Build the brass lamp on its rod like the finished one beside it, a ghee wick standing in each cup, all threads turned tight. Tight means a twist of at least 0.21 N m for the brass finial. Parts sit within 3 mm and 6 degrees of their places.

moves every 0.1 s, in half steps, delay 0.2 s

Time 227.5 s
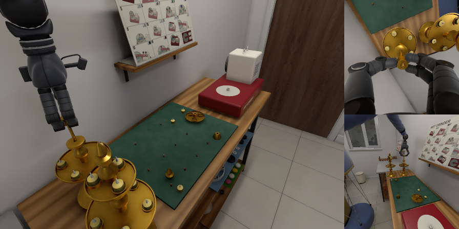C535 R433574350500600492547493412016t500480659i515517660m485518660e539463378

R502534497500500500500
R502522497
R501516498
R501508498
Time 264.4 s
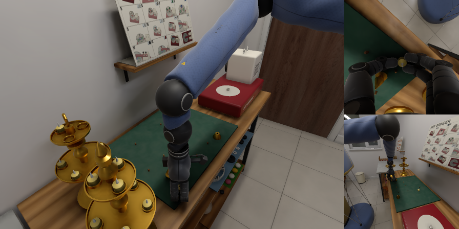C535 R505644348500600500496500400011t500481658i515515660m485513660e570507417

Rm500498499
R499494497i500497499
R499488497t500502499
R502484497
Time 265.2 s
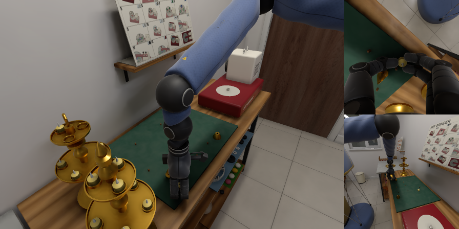C535 R505640348500600500496500400010t500482658i515514660m485513660e570505417

R443398505500460500500t500503499e492434483
R428396507500452500500e484436477
R426400510501450498500e479434471
R426402510501450498500e476436467
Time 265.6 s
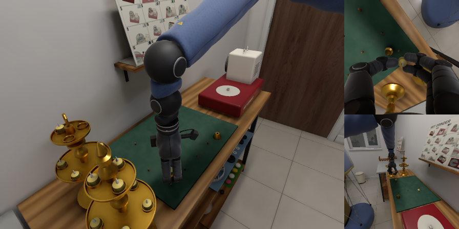C535 R496619349499600500517500402010t500482658i515514660m485513660e571491415

R424400509500450500500e476438464
R421404509502450501500e474440460
R418406510502450501500e469446457
R413414511502452501500e462448450
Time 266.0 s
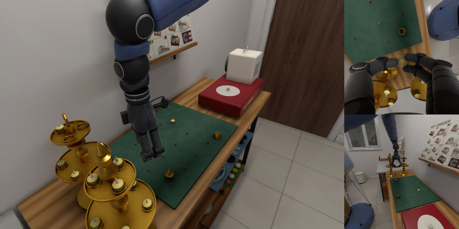C535 R479598352500600499553499415009t500482658i515514660m485513660e566477407

R407418512502450501500
R403422511502450501500
R403426511502452501500
R411438510502454501500
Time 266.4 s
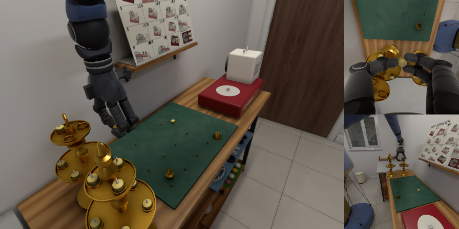C535 R456578356500600499584499445009t500482658i515514660m485513660e555462392

R422452505501460503500
R448482494501476503500
R475510488
R489518488
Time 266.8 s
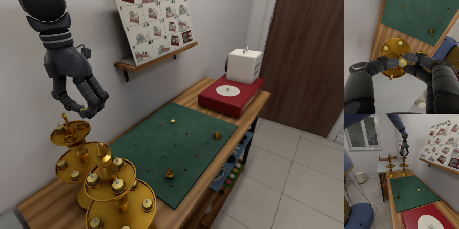C535 R440568357500600499595499469009t500482658i515514660m485513660e546457382

R494510491t500502499
R497502493
R502500494502500501500
hold
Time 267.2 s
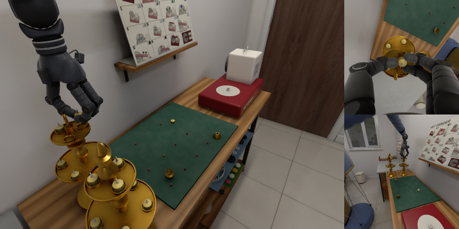C535 R437571356500600499596500471009t500482658i515514660m485513660e543459379

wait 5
R501498498
hold
hold
R501498496
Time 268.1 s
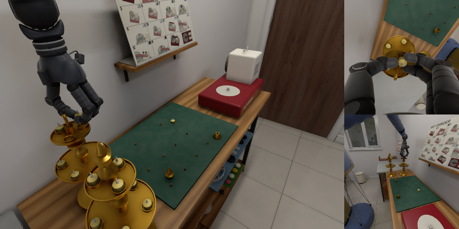C535 R438572356500600500596500471009t500482658i515514660m485513660e543459380

R501500496
R499510497499500497500e485506487
R499520497499500494500e477512484
R499520494501500496500e480518491
R501516498
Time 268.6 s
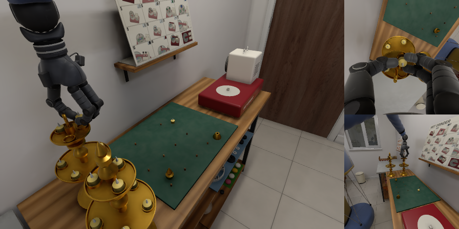C535 R438574356501600500596499471009t500482658i515514660m485513660e542459379

R503508499
hold
hold
hold
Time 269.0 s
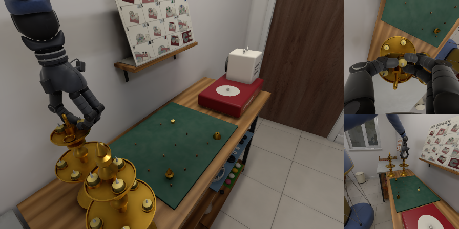C535 R438577356503600500596498471009t500482658i515514660m485513660e540461378

hold
hold
Rt500501500i500498499m500499500
Rt500499500i500499500m500499500
Rt500498500i500502500m500502500
